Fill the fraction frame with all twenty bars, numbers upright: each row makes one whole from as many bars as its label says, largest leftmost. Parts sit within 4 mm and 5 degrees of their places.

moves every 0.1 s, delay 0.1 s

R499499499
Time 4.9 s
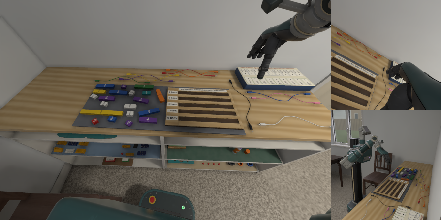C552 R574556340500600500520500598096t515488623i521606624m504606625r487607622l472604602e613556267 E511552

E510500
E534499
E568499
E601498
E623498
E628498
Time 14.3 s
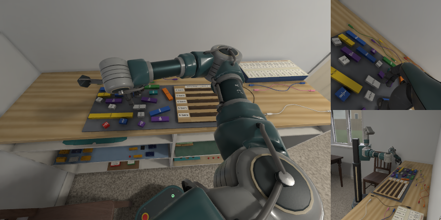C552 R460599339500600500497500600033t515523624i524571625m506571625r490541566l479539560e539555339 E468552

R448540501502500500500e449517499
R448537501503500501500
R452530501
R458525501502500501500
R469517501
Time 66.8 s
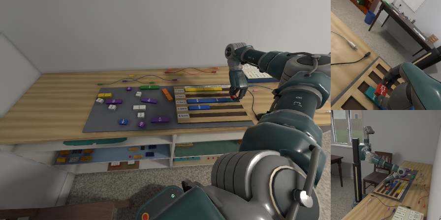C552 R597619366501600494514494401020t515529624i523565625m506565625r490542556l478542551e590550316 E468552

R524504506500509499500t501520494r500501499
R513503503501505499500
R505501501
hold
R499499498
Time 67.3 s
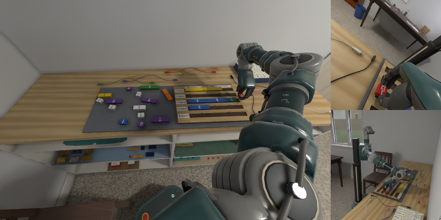C552 R604620368501600494505494400020t515529624i523565625m506565625r490543556l478542551e586552320 E468552

hold
R497499497
R494500495
R493502494499500499500
R496506495
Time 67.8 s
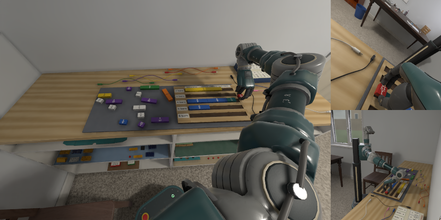C552 R602621367502600494505494400020t515529624i523565625m506565625r490543555l478542551e587552319 E468552

R497506498500500500500
R496504498
R495501498
R496500497
R497500498
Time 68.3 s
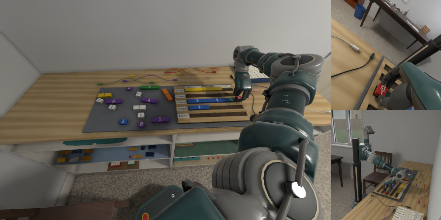C552 R601623367502600494505494400020t515529624i523565625m506565625r490543555l478542551e587552319 E468552

R500502498
R501504498
R500504498
R499502498t500510497i500495498m500495498
R499501498t501500500i500499500m500499500
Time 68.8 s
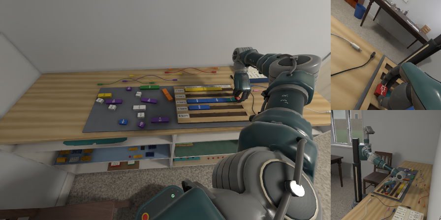C552 R601625367502600494505494400021t514529624i523565625m506565625r490543555l478542551e586553319 E468552

Rt500499500i500501500m500501500
Rt500499500i500502500m500502500
R499498498t500499500i500502500m500502500
R499497496t500498500i500503500m500503500
R500492496t500497500
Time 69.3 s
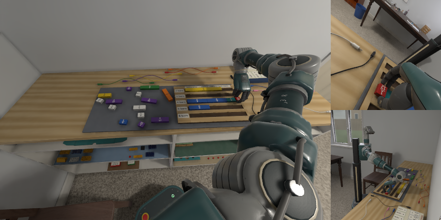C552 R601625367502600494505494400026t515526624i524568625m506568625r490543555l478542551e586553319 E468552

R500485496i500501500m500502500r500499502l500499501
R499484498r500498506l501498505
R499490498r500499504l500499503
Ri500501500m501500500r500499507l501498505
Rl500499504
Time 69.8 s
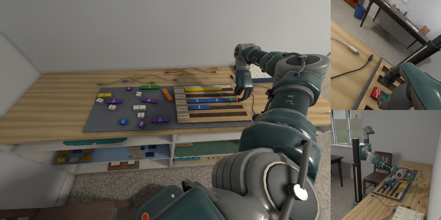C552 R601620367502600494505494400030t514524624i524569625m506570625r490541561l478540555e588552318 E468552

Rr500499505
Rl500500502
hold
R499499497
hold
hold
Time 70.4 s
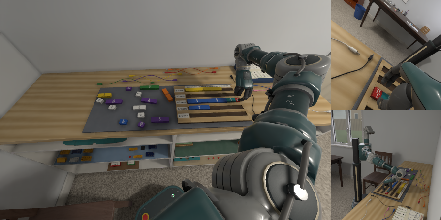C552 R601620367502600494505494400031t514524624i524570625m507570625r490540566l478539559e588552317 E468552

hold
R487495499500493500500t501499500i500501500m500501500
R473493501500485500500
R457493504500476500500
R447496505500470501500
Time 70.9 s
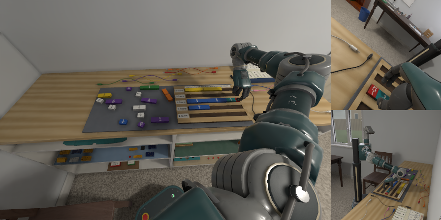C552 R594619367503600494518494402032t515523624i524571625m507571626r490540566l478539559e588550317 E468552

R438498506500465501500
R434499506500463501500
R432499507500461500500
R431499507500461501500
R431499507500461501500e467490520
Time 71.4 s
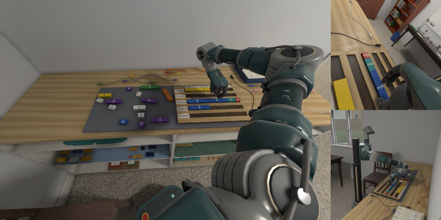C552 R562618372505600496574494433033t515523624i524571625m507571626r490540566l478539559e578547325 E468552

R432499507500461501500e465490519
R432499507500461501500e462490518
R433499507500462501500
R435499507500463501500
R439500506500465501500
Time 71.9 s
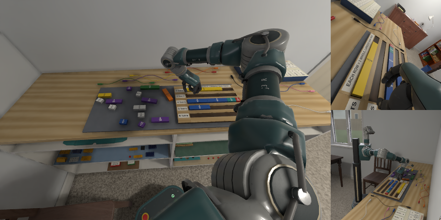C552 R528618376505600500600495495033t515523624i524571625m507571626r490540566l478539559e560542334 E468552

R447502505500469501500
R456504504500475501500
R468506503500482501500
R479507501501488500500
R490504500501494500500
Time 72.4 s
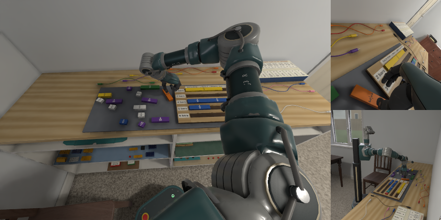C552 R505620379504600501592495539033t515523624i524571625m507571626r490540566l478539559e548541337 E468552

R496501499
hold
hold
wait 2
R501499499
R501500500
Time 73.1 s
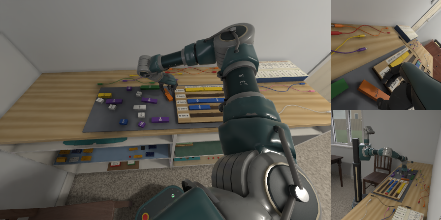C552 R503621379504600502591495542033t515523624i524571625m507571626r490540566l478539559e547542337 E468552

hold
hold
hold
R499509498500499501500
R499518498
R499519498
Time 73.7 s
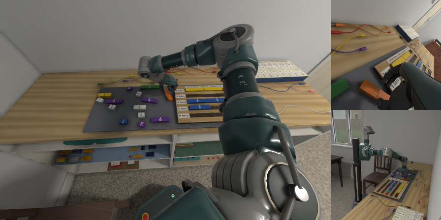C552 R503625380504600502590496543033t515523624i524571625m507571626r490540566l478539559e547543337 E468552

R499512498t500503500i500498500m500497500
Rt500505500i500496500m500494500
R500500499500500500500i500496500
Rt500504500i500496500m500495500
R500498499t500499500i500496500m500499500
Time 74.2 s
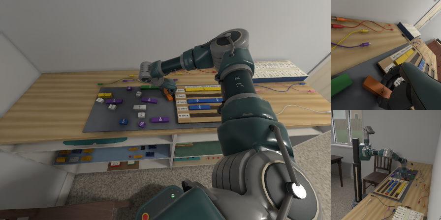C552 R503628380504600501590496543024t515527625i524567625m507566626r490540566l478539559e546545337 E468552

R500493499t500501500i500501500m500498499
R500487499t500510498i500498499m499495498r500500499
R500480499t501518495i499494498m499492497r500500497l501500497e503488498
R500477498t502522493i499490497m499490496
R499483498r500500497
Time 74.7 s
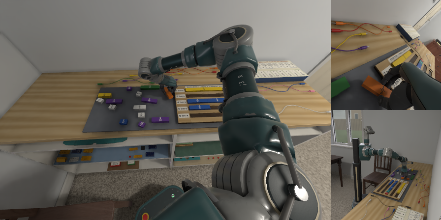C552 R503621379503600502590496543021t516529624i524566625m506565625r490540564l479539557e548541337 E468552

R500493499i499490497m500488495r500500497l501501498
R500499499r500500497l501501498
Rt501520494r500500497l500500498
R501499497500499500500m499489496r500500497l500500498
R510496490500492500500
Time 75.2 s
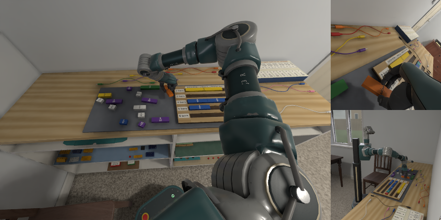C552 R503619379503600501590496543021t516529624i524565625m506564625r490540559l479540554e548540336 E468552

R522494481501484500500r500501498l500501498
R535494470501474501500
R542497461501467502500e582514467
R545499457501464502500r499501499l500501499e590531453
R545500458502464502500
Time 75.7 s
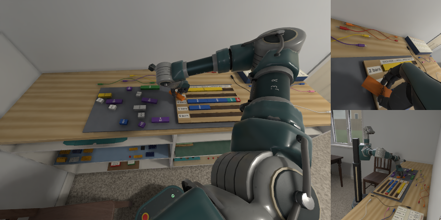C552 R520618365500600504561497579021t515529624i524565625m506564625r490541557l479541552e581545323 E468552

R541500460501465502500
R538500461501466502500t501520493r500501499e571538410
R537502464501469502500e555528404
R537503467501471501500e541517402
R530504474501477501500e525510418
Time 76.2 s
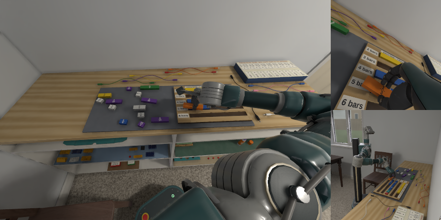C552 R539618347495600505508496600020t515529624i524565625m506564625r490542556l478542551e612560280 E468552

R520505481501484501500
R511505490500491501500
hold
hold
hold
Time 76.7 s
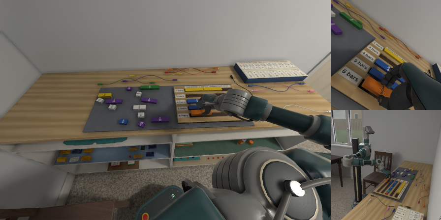C552 R545620342493600504493495600020t515529624i524565625m506564625r490542556l478542551e616561265 E468552

hold
R499500499
hold
R498501499
hold
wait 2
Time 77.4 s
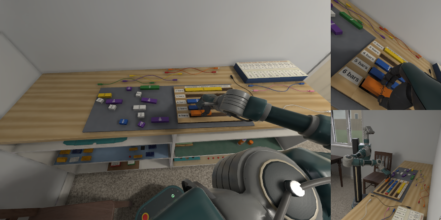C552 R545620342493600504493495600020t515529624i524565625m506564625r490542556l478542551e616561265 E468552

R499502500501501496500
R500504501502503494500
R499507501502502495500
R499508501
R499509500
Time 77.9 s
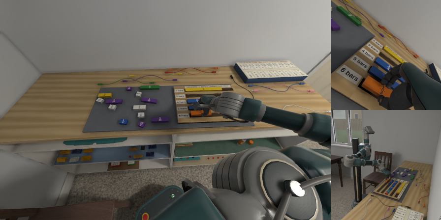C552 R545623342499600507495493600020t515529624i524565625m506564625r490542556l478542551e615561269 E468552

R499508499
R498506499
R498505499t501515496i499493499m500491497r500501500
R498503500t501505499i500498500m500497499
Rt501500500i500501500m500501500r500499500
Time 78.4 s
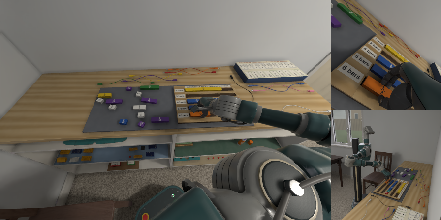C552 R545625342499600507495493600021t514529624i524566625m506565626r490543556l478542551e615560271 E468552

Rt501499500i500501500r500499500
R499503499t501498500i500502499m500501499
Rt501497500i500502499m500502499
Rt501496501i500503500m500503500
Rt502495501
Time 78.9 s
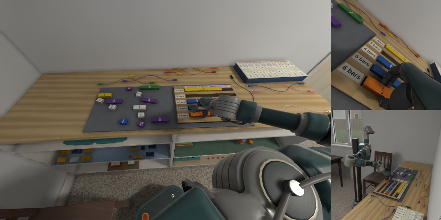C552 R545626342499600507495493600025t514528623i524569624m506568625r490542556l478542551e615560271 E468552

Rt502494501i500499500
Rt502494501
Rt502493501i500498500
R499501500t503493501
R499498501
R499491500t503494501
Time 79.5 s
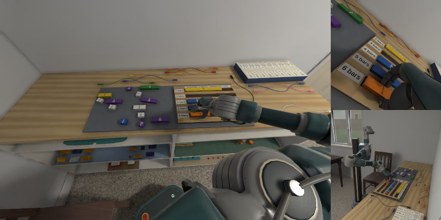C552 R545625343499600506495494600029t515525624i524568625m506569626r490542556l478542551e615560271 E468552

R500485500t501497501e500503494
R500488499t499502500i500501500m500501500r500498503l500499501
Rt498503500r500499506l501498505
Ri500502501l500499504
Rr500500503l500499503
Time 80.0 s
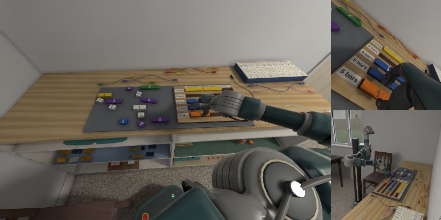C552 R545621343499600506495494600032t516522624i524568625m506570626r490540561l479540554e615561269 E468552

Rr500500502l501498503
R499499499r500500502
R492497503i500501500r500500502l501499502
R481495509r500500502l500500501
R466494515500501500500r500500502
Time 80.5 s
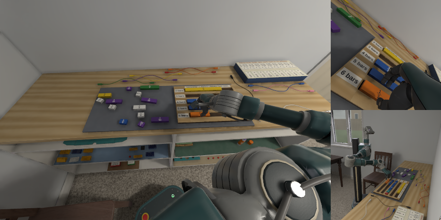C552 R542620344499600507495493600032t515523624i524570626m506570626r490540565l479538558e614560274 E468552

R453495516l500501501
R445497512499501499500
R444499505l500501501
R444500494
R445499485500501500500e450486557
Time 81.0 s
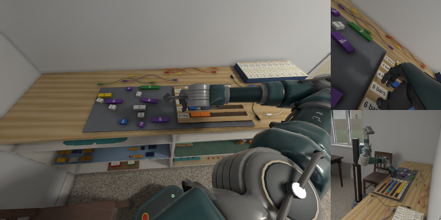C552 R516619348500600505496495600032t515523624i524571626m506570626r490540566l479539559e598554308 E468552

R448500477e446485551
R454503473500501499500e447491544
R464505474e453496533
R474506479
R484504487
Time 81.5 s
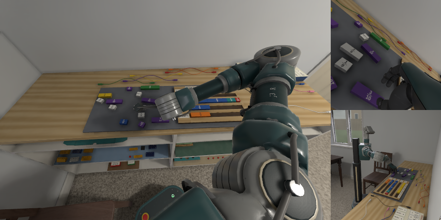C552 R495622337500600505498495600032t515523624i524571626m506570626r490540566l479539560e572551329 E468552

R494503493499500500500
hold
hold
R499499499
R499504499
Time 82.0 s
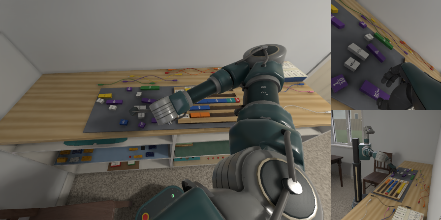C552 R494623336500600504498496600032t515523624i524571626m506570626r490540566l479539560e570551331 E468552

R499513499
R500518498
R499515499
R499508499t500505500i500493500m500494500
hold
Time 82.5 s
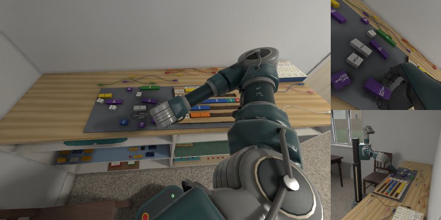C552 R493629336500600504498496600030t515524624i524569626m506569626r490540566l479539560e568554331 E468552

Rt500505500i500493500m500494500
Rt499500500i500498500m500499500
R500496498t500508498i499495498m500496498r500500499l500500499
R500491498t501517495i498492497m500492496r500500497l500500497
R500484499t502522493i498490497m500490496l501500497
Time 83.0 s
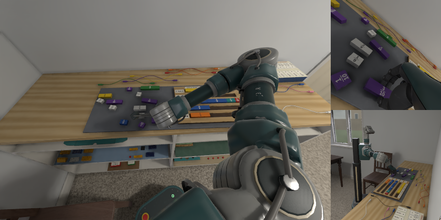C552 R493628336500600504498496600021t515527624i524564625m506564625r490540565l479539558e569554331 E468552

R500477499r500500497
R500479499t502521493i499489497m499490496r500500497l501501498
R499488499l500500498
R499497499r500500497l500500498
Rr500500497l500500498
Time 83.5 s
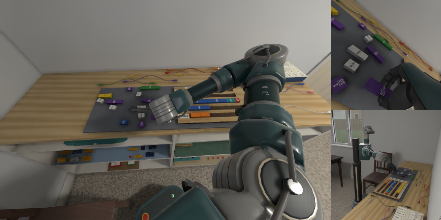C552 R493621336500600504498496600020t515529624i524564626m506564625r491540560l479540554e570551330 E468552

hold
R506498504t502520494r500501498l500501498
R518496513
R534494522
R547496528t502519494r499501499l500501499
R555498530501499501500
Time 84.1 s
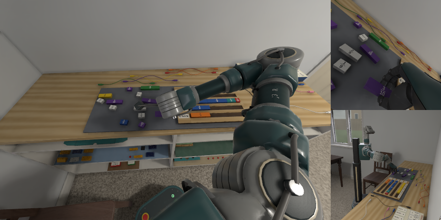C552 R503619342500600504498496600020t515528624i524564626m506564625r491541558l479541552e587552319 E468552

R557499528t502518495i498490497m500491497r499501499l500501499
R557498523r500501499
R557499519
R558500515501500500500t502518495m500492497r500501499e532515440
R558499510
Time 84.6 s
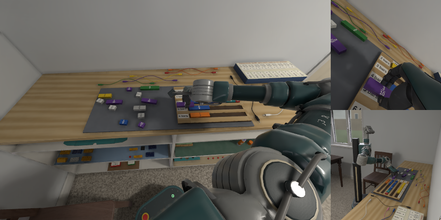C552 R532619355500600505497495600021t515528624i524564626m506564625r490542556l478542551e609558290 E468552

R557499505t502517495i499491497
R558499501501499500500
R556501498t501516495m499493497e510506450
R550504494t501517495e508504454
R539507493e504503466
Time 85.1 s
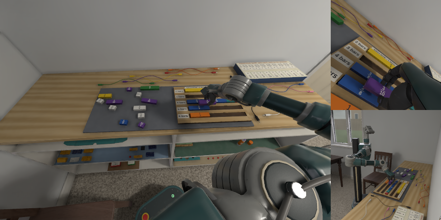C552 R561620357499600506496494600021t515528624i524563625m506564625r490543556l478542551e616562264 E468552

R528508494t502519494i499490497m500491497
R516507496t502520494
R506504498
Rm499491496
hold
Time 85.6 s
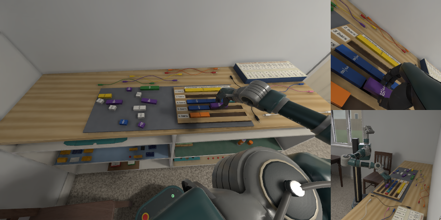C552 R572623355499600506496494600021t515528624i524563625m507564626r490543556l478542551e616562258 E468552

Rt502519494i498491497
hold
hold
R499499500
Rt502521494i499490497
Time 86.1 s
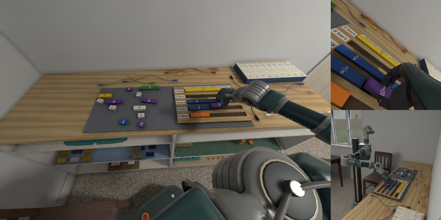C552 R572623355500600506496494600021t515528624i524563625m506564625r490543556l478542551e616562258 E468552

R499499500
hold
hold
R499503500t502519494m500492497
R500507500
R499509499
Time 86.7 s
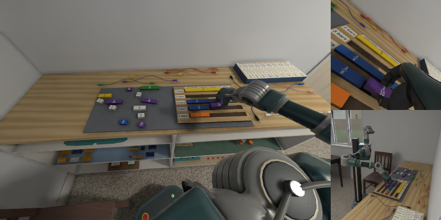C552 R572623355500600506496494600021t515528624i524563625m506564625r490543556l478542551e616562259 E468552

R498509499t502518494i498491497
R498506499
R498504500t502513496i499493498m500494498
R496502499t500505499i500498499m500498499
R494502499t500499500i501500500m500501500
